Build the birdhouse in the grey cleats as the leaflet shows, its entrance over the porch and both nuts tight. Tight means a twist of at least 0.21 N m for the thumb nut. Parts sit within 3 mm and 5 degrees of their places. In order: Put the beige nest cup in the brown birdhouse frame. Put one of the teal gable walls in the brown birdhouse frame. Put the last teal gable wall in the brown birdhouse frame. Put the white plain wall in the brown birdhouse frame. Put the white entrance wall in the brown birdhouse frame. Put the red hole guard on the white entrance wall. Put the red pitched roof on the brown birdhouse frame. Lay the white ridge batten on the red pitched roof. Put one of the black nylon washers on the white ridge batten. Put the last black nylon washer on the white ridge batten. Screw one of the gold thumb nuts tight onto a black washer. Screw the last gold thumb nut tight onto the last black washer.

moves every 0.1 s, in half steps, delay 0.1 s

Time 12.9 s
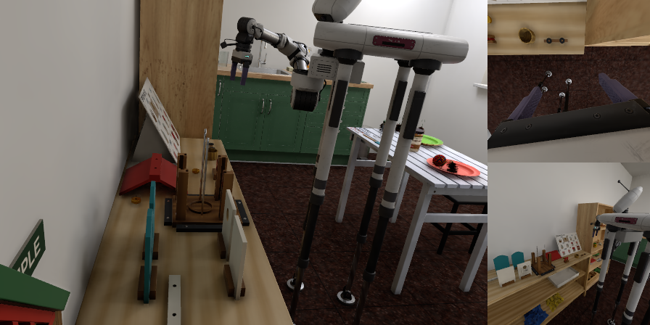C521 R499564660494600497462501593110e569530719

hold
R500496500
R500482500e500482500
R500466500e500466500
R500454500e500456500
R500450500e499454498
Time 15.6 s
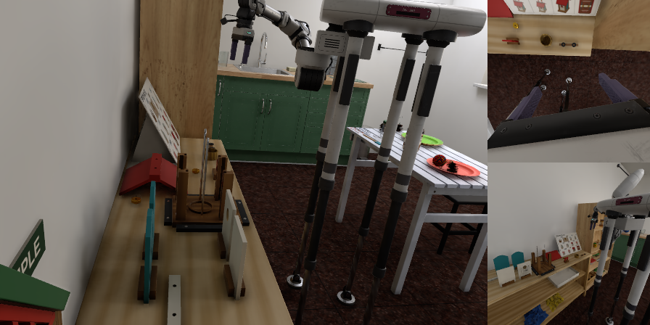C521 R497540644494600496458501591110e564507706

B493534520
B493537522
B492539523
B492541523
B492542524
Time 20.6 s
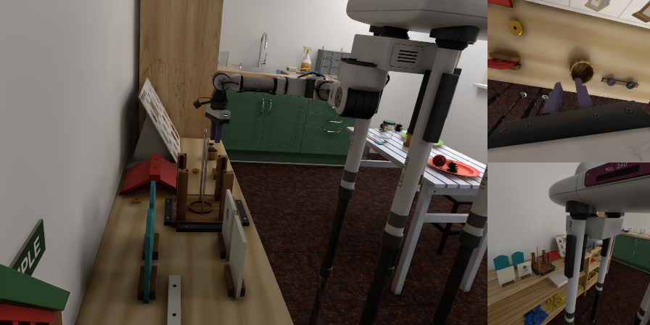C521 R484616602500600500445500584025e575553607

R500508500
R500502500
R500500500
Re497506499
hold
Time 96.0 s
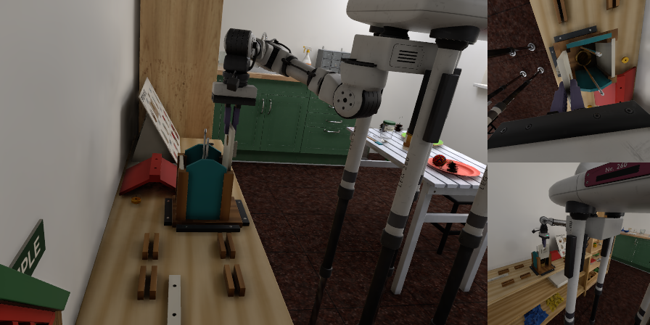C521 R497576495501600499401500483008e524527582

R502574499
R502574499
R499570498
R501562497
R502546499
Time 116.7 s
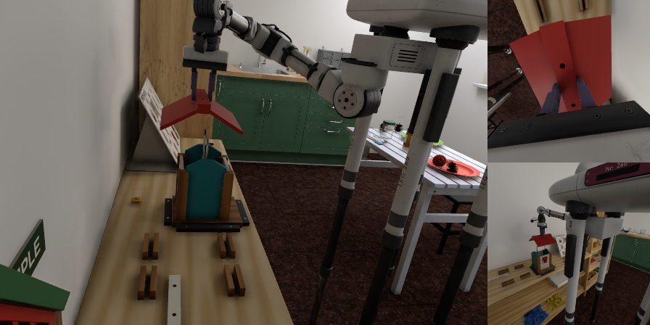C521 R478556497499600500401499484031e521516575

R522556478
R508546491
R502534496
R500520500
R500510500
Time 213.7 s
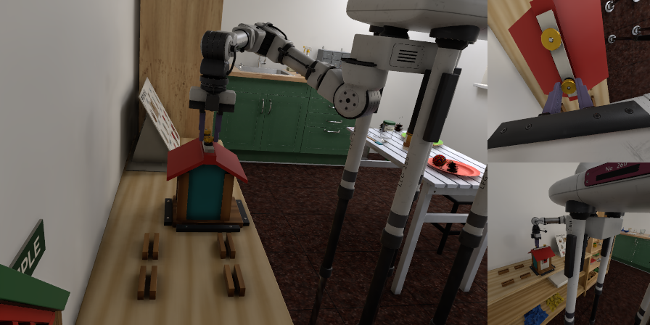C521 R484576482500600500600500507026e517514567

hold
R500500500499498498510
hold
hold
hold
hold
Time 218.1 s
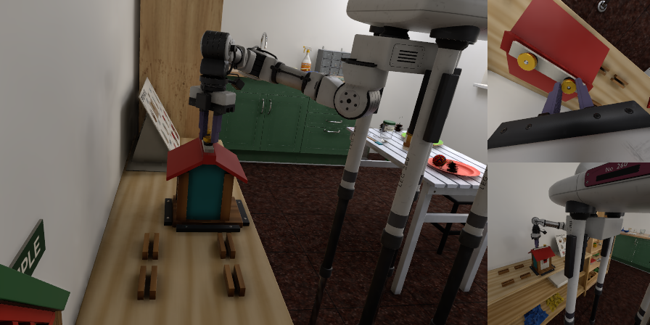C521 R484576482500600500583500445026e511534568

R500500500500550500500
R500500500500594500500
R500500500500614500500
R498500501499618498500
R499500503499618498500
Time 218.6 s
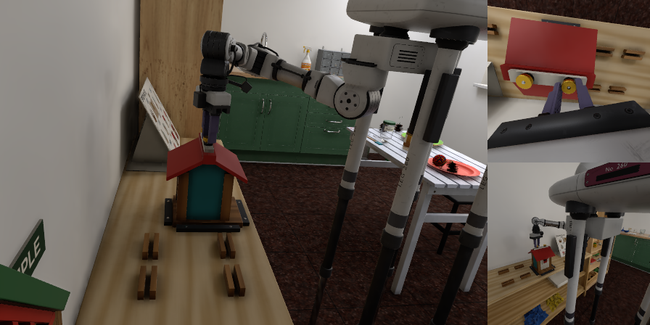C521 R484576482500600500539500408026e512530568

R499502503499618498500
R501502502499618498500
R499502503501618497500
R499502503501618497500
R499502503502618499500e512458497
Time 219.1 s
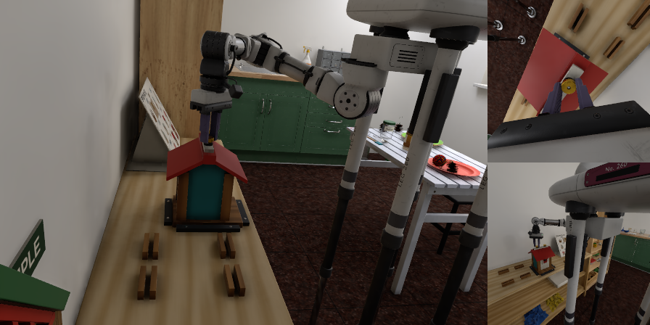C521 R484576482500600500435500424026e514522568

R502502503502618499500
R502502503502618499500e504486500
R502502503501618497500e501500502
R502502503501618497500e500502500
R502502503501618497500e500502500
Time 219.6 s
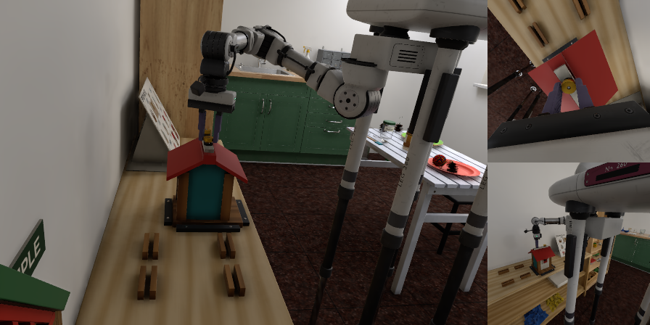C521 R484576482499600499403500525026e516516568

R502502503501618497500
R502502503500618496500e499504503
R504502502500618496500
R504502502501616497500e497510502
R504502502501616497500e498508501
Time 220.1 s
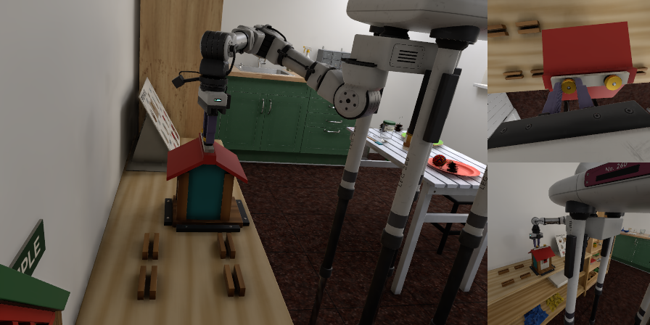C521 R484576482500600500480500598026e516514567

R503502501501618497500e499500498
R503502501501618497500e498502501
R503502501501618497500
R503502501501614497500e500502500
R503502501501598497500e497512502
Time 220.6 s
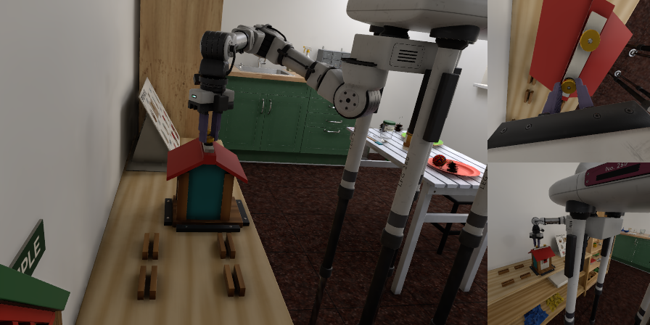C521 R484577482500600500579500561026e516514567

R503502501501576497500
R503502501501542497500
R502502499501514497500
hold
hold
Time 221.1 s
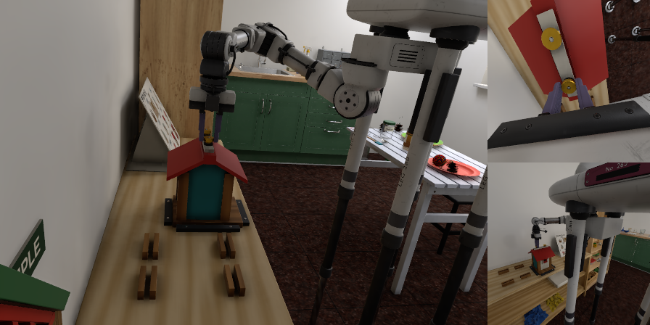C521 R484577482500600500600500509026e517514567

R502502499499500498510
hold
hold
hold
R500500500500472500500
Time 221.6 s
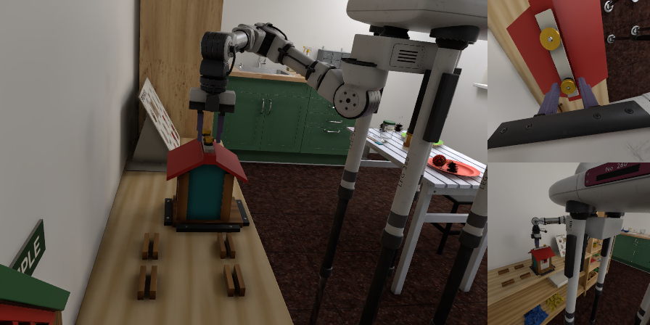C521 R484577482501600500600499508036e516514567

R500500500501426502500
R500500500501394502500
R498500501500382500500e488540503
R498498501498382501500
R500500500498382501500
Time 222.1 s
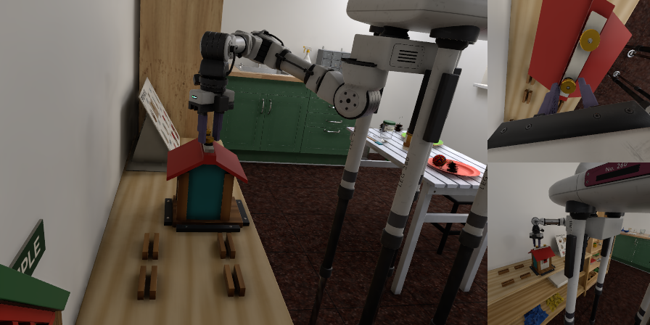C521 R484577482501600500562499578036e515520568

R500500500501382502500
R500500500501382502500
R500500500499382503500e493532500
R500500500498382501500
R500500500500382500500
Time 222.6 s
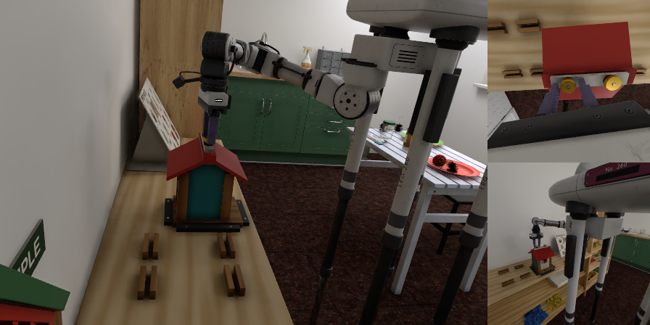C521 R484577483500600500457500590036e512529568

R499500498501382502500
R500500500501382502500e499500498
R500500500501382502500e501494502
R500500500500382500500
R500500500500382500500e499504498
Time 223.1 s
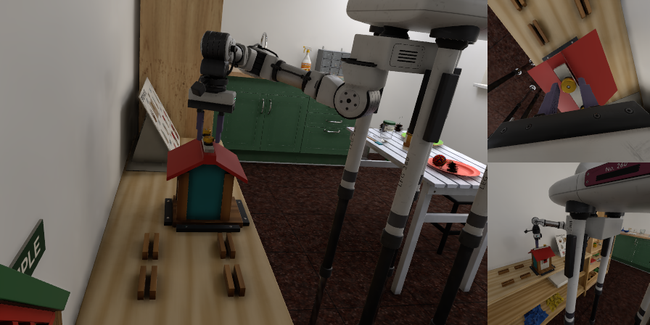C521 R484577482500600500400500501036e511532568

R498500501498382501500e505490504
R500500500498382501500
R500500500501382502500
R500502500501382502500e501498502
R500500500500382500500e504486502
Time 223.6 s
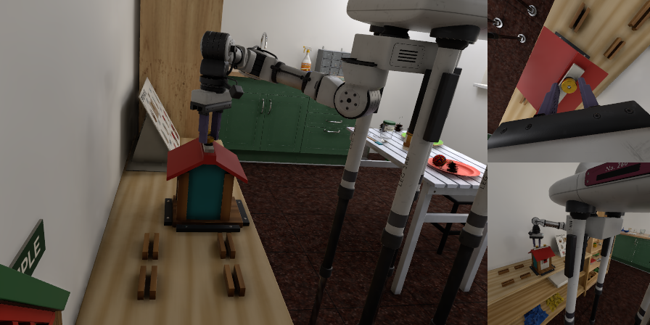C521 R484577482500600500455500411036e511534568

R501498502500382500500
R500500500501382502500
R499502498501382502500e501494502
R500500500500394500500e505484504
R501498502500412500500
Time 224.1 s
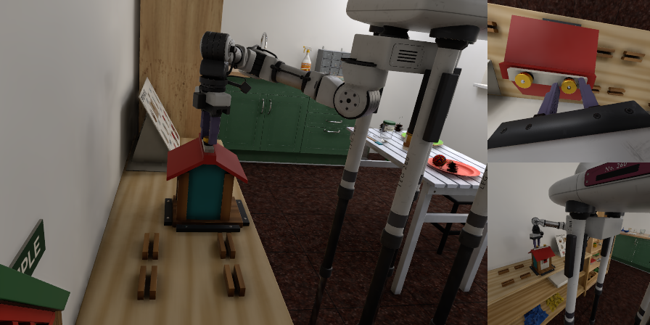C521 R484577482500600500559500420036e511533568

R500500500500440500500
R499500498500474500500
hold
hold
hold
R500502500500500500463
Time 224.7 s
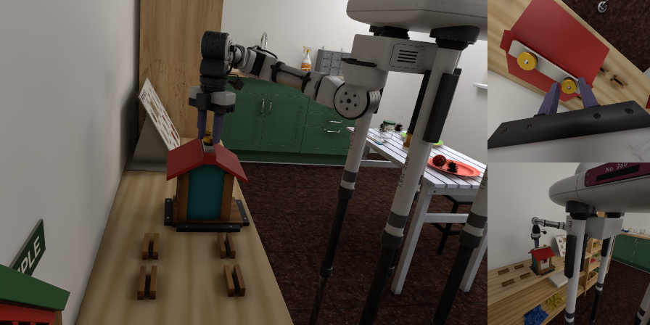C521 R484577482501600500584499445036e511533568

hold
hold
hold
hold
hold
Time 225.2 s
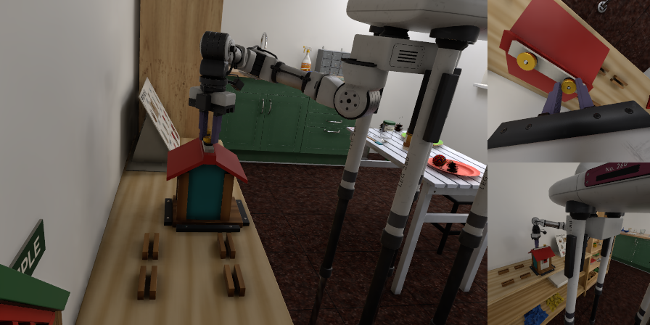C521 R484577482501600500584499446027e511533568

R500500500500526500500
R500500500500574500500
R500500500500608500500
R500500500500616500500
R498500501499618498500
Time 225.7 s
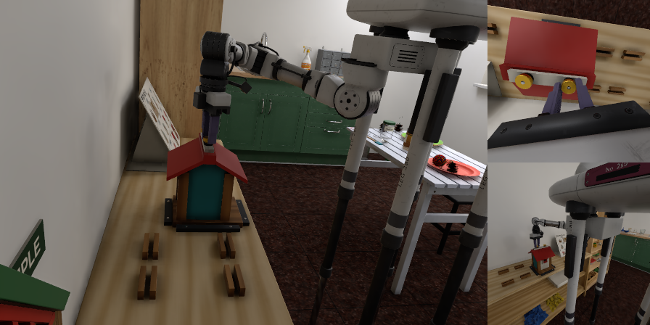C521 R484577482500600500540500408027e512530568

R498500501499618498500
R499500503499618498500
R501500502499618498500
R501500502501618497500
R501500502501618497500
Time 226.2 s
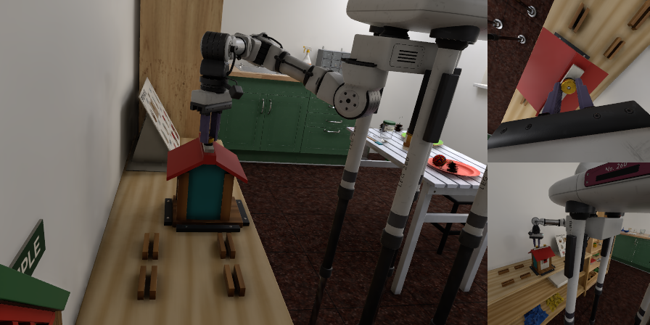C521 R484577482500600500435500424027e514522568

R501502502502618499500
R501502502502618499500e505480497
R501502502501618497500e502492499
R502502503501618497500e503488498
R502502503501620497500e500502500
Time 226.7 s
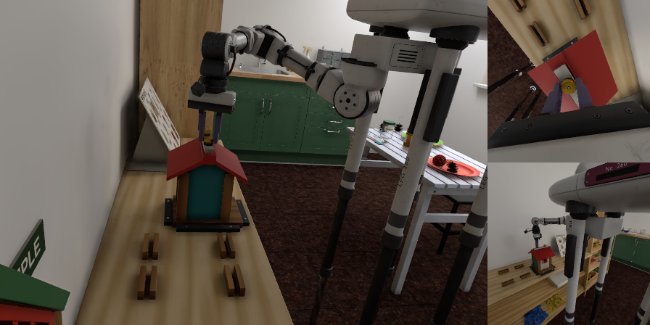C521 R484577482500600500403500524027e516516567

R502502503501620497500
R502502503501618497500e498506501
R502502503501618497500e497510502
R503502501500618496500e498506501
R503502501499618498500e501500502
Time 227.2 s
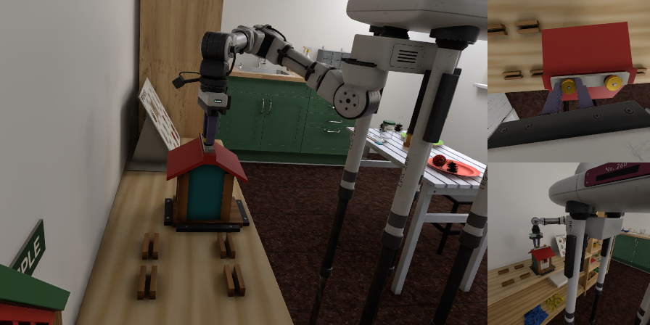C521 R484577482500600500480500598027e516515567

R503502501499618498500e501500502
R503502501499618498500e498506501
R503502501499618498500e502500503
R503502501499618498500e499508503
R503502501499608498500e499506503
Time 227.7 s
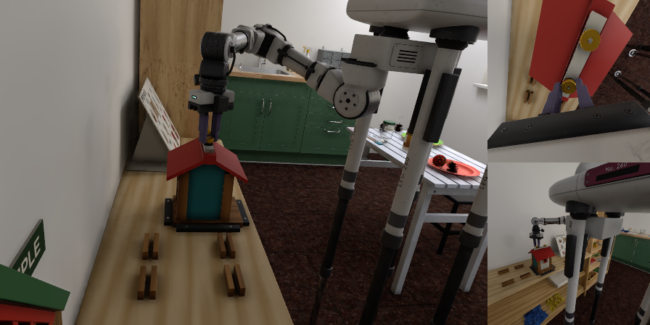C521 R484577482500600500579500561027e516515567

R503502501499588498500
R503502501499558498500
R503502501501526497500
hold
hold
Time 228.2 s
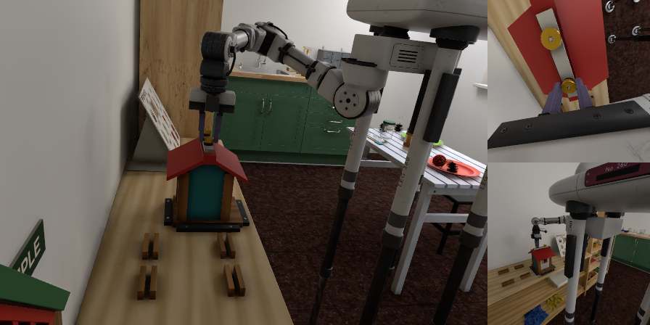C521 R484577482500600500600500509027e517513567

R503502501499500498510
R503502501499500498509
hold
R500500500
R499498498500490500500
R499500498500450500500
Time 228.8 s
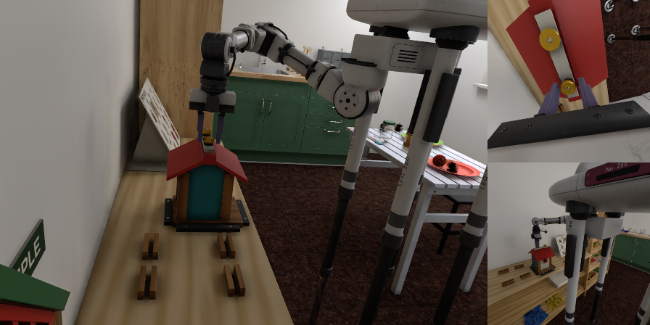C521 R484577483500600500600500508036e517513567

R500500500500406500500
R500500500501386502500e488538503
R500500500501382502500
R500500500500382500500
R498500501498382501500
